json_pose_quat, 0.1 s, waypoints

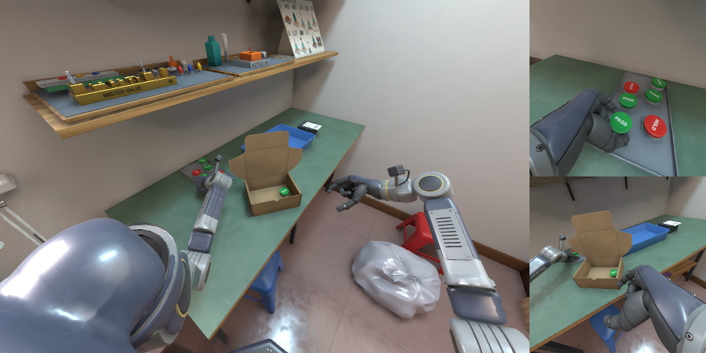R 566 55 190, -45 55 -70, 78 63 0, 41, tips 15 8 124, 15 85 126, 7 43 75, -10 40 66, -21 39 60. L 525 618 25, 59 31 -75, 46 -89 0, 25, tips 15 -18 124, 15 -73 125, 7 -44 67, -9 -40 59, -21 -40 54. Base. Head 31 40. Camera 107 46 626, 65 40 -65, 52 -85 0
{"right": {"position": [0.566, 0.055, 0.190], "rotation": [0.347, -0.398, -0.833, -0.166], "gripper": 0.041, "thumb": [0.015, 0.008, 0.124], "index": [0.015, 0.085, 0.126], "middle": [0.007, 0.043, 0.075], "ring": [-0.010, 0.040, 0.066], "little": [-0.021, 0.039, 0.060]}, "left": {"position": [0.525, 0.618, 0.025], "rotation": [0.085, -0.908, -0.219, -0.347], "gripper": 0.025, "thumb": [0.015, -0.018, 0.124], "index": [0.015, -0.073, 0.125], "middle": [0.007, -0.044, 0.067], "ring": [-0.009, -0.040, 0.059], "little": [-0.021, -0.040, 0.054]}, "base": [0.000, 0.000, 0.000], "head": [0.548, 0.706]}

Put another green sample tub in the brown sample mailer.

{"right": {"position": [0.565, 0.054, 0.190], "rotation": [0.345, -0.404, -0.830, -0.168], "middle": [0.007, 0.043, 0.074], "little": [-0.021, 0.039, 0.059]}, "left": {"position": [0.525, 0.618, 0.049], "gripper": 0.011, "thumb": [0.016, -0.034, 0.121], "index": [0.017, -0.058, 0.122], "middle": [0.007, -0.044, 0.064], "ring": [-0.010, -0.041, 0.058], "little": [-0.021, -0.041, 0.053]}}
